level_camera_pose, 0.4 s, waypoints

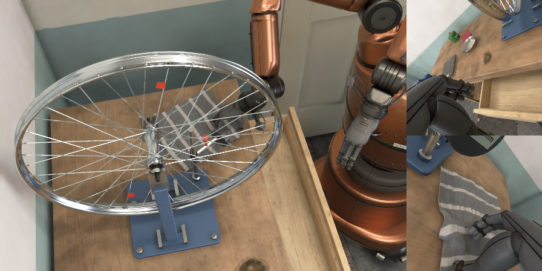R 18 1328 900, 0 100 -1, -99 1 14, 42, tips 13 12 104, 20 67 105, 5 66 105, -8 33 56. L 319 1156 713, 0 100 0, 57 0 82, 81, tips 13 10 103, 18 -89 104, 3 -89 105, -11 -90 102. Camera 2245, -4 83 55, 100 5 0
R505832475500600499401501514042t500500500i500500500m500500500r500500500 L580789428500600500557500582081t500500500i500500500m500500500r500500500

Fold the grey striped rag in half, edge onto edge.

R490825484502600491400501493042m501501500r500501499
